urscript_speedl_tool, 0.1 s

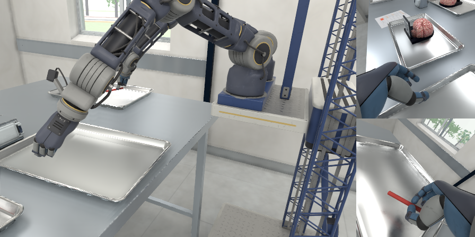R -279 369 1235, -31 95 -1, -4 0 100, 1, tips 15 27 91, 16 44 92, 6 37 55, -8 35 49. L -300 312 551, -42 77 49, 34 -37 87, 16, tips 13 -19 105, 13 -60 105, 5 -37 62, -9 -34 56. Camera 436, 1 38 92, 100 -4 0

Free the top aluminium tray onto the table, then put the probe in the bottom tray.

speedl(in_tool([0.093, 0.162, 0.060, 0.06, 0.02, -0.15]), a=5) # right
rq_move(254) # right
set_thumb([0.000, 0.000, 0.000]) # right
set_index([0.000, 0.000, 0.000]) # right
set_middle([0.000, 0.000, 0.000]) # right
set_ring([0.000, 0.000, 0.000]) # right
speedl(in_tool([0.000, 0.000, 0.000, 0.00, 0.00, 0.00]), a=5) # left
rq_move(202) # left
set_thumb([0.000, 0.000, 0.000]) # left
set_index([0.000, 0.000, 0.000]) # left
set_middle([0.000, 0.000, 0.000]) # left
set_ring([0.000, 0.000, 0.000]) # left
